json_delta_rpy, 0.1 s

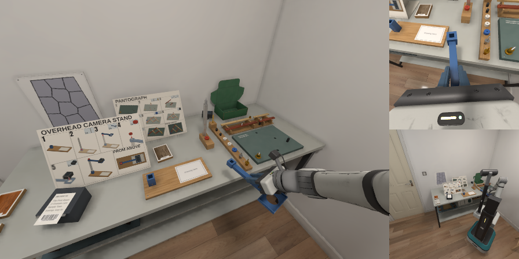R 408 278 133, 15 69 -71, 98 -20 1, 19. Base. Head 42 36. Camera -11 208 635, 60 54 -59, 67 -74 0

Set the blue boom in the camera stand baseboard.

{"arm": {"position": {"x": -9.5, "y": 26.1, "z": -5.1}, "rotation": {"roll": -0.2, "pitch": 0.0, "yaw": 6.0}, "grip": 0.00}}
